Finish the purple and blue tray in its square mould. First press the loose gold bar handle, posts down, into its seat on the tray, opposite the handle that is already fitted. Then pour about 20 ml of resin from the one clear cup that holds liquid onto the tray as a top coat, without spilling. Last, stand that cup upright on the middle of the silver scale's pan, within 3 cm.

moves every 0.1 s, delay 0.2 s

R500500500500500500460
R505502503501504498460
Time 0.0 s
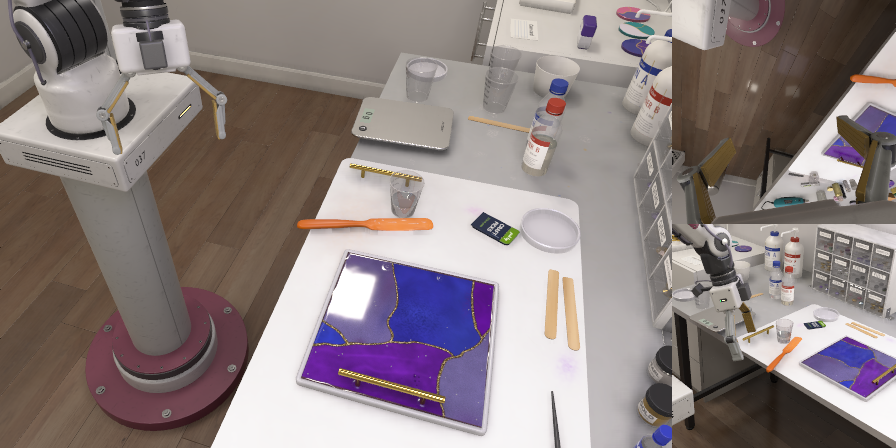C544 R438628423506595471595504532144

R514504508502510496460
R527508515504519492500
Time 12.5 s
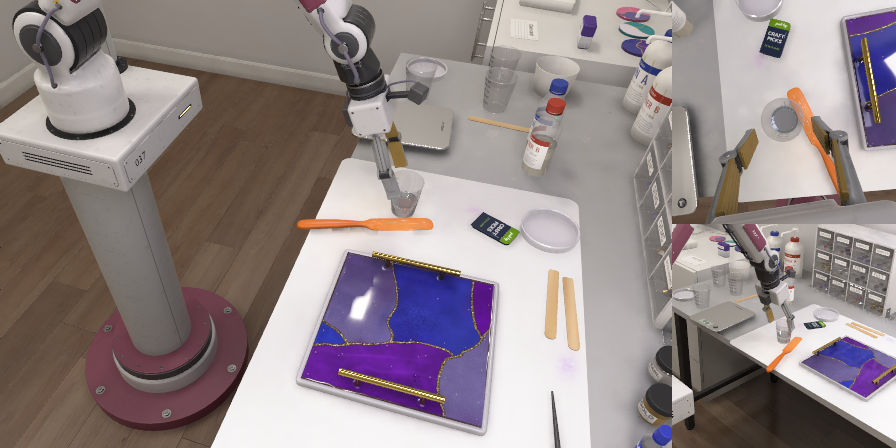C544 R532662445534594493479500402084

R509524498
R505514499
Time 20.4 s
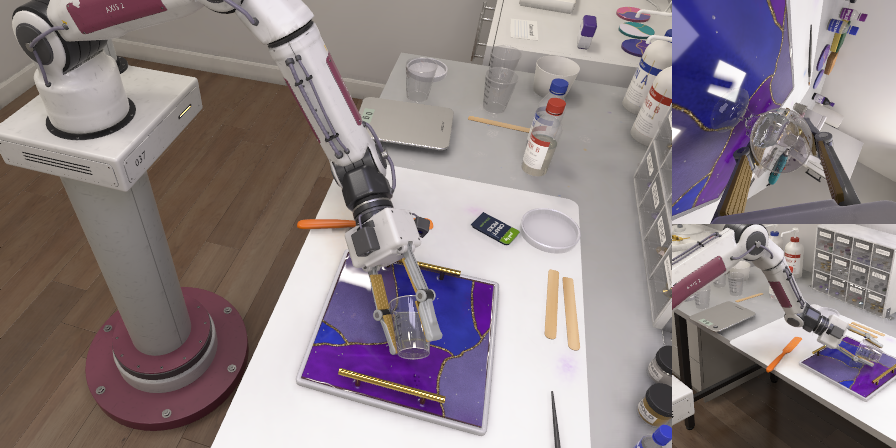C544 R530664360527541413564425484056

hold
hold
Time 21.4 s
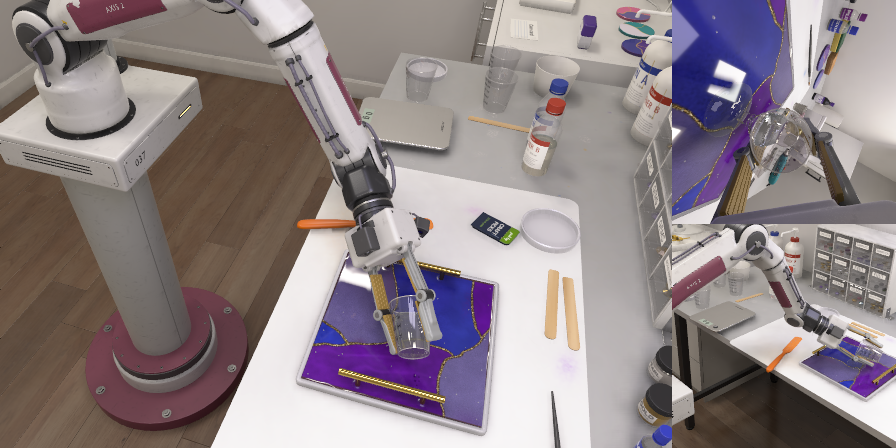C544 R530664360527541413564425484056

hold
hold
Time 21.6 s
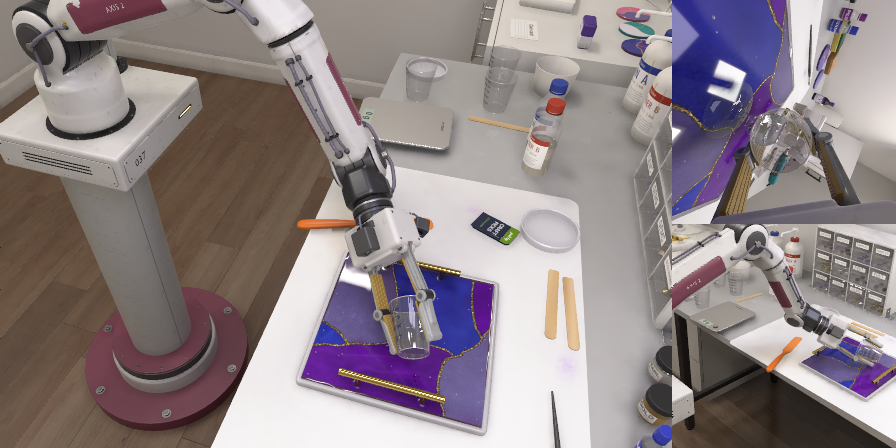C544 R530664360527541413564425484056

hold
hold
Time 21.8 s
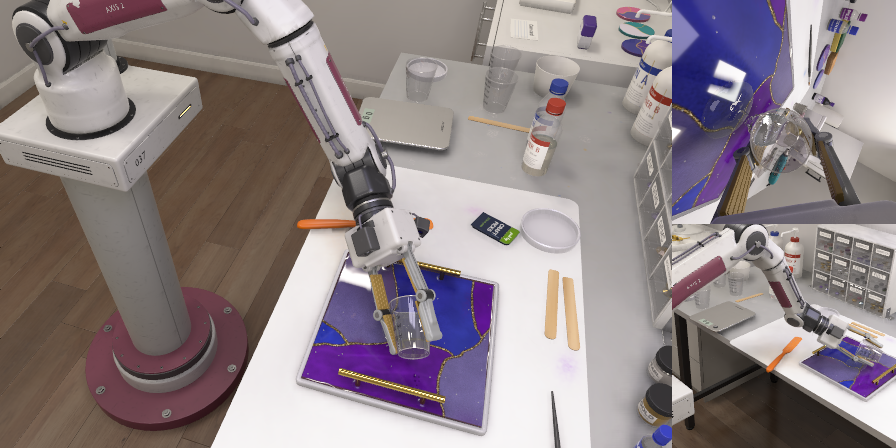C544 R530664360527541413564425484056

hold
R500501499505501500500
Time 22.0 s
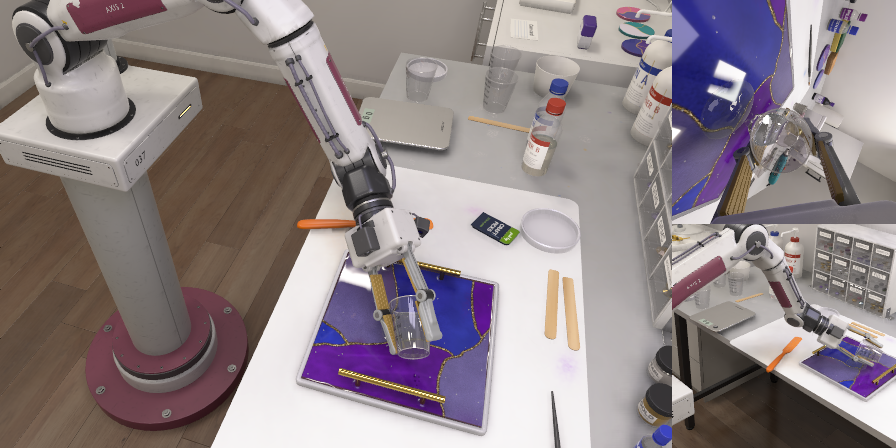C544 R530664360527541413564425484056

R500501499510501500500
R500501498516501500500
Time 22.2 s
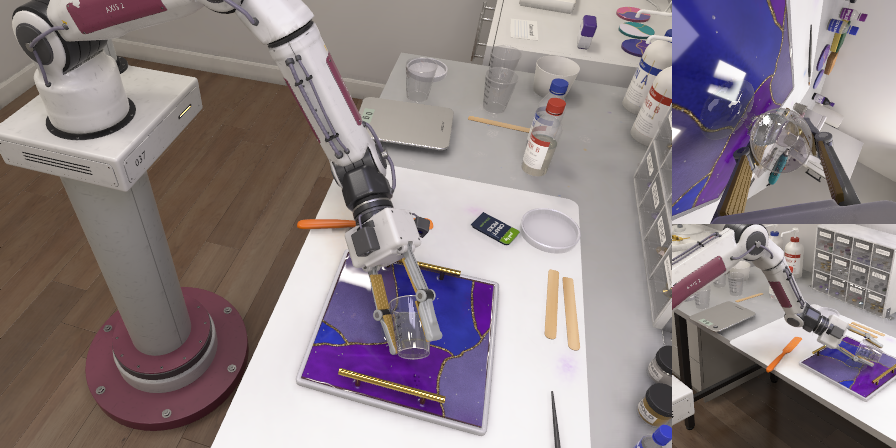C544 R530664360527541413564425484056

R499501498520500501500
R499500498522500501500
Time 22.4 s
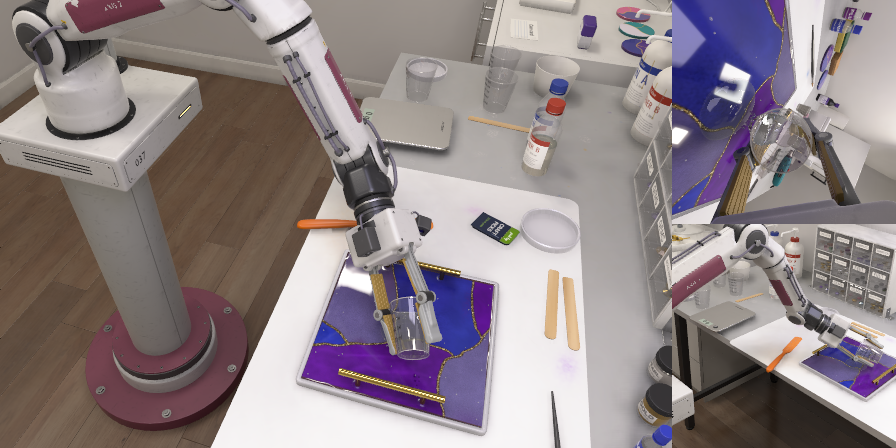C544 R530665360526549417564427477056

R500500499522500501500
R501500500520500500500
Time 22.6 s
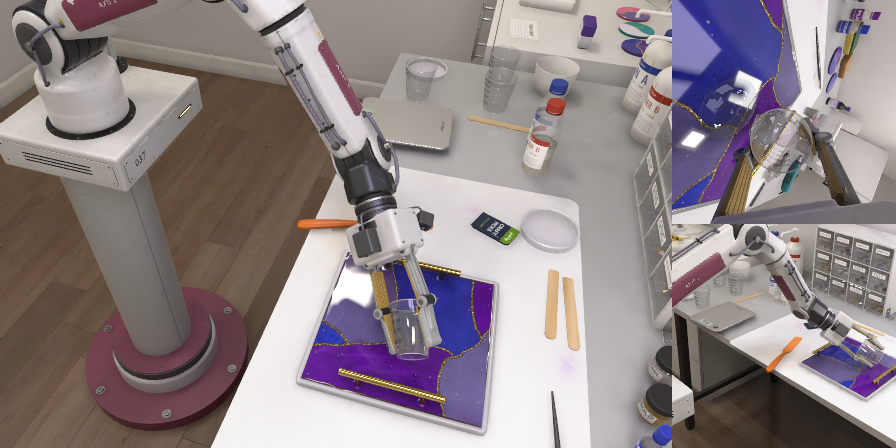C544 R530665360526559423564430468056

R501500500517500500500
R500500500515500500500
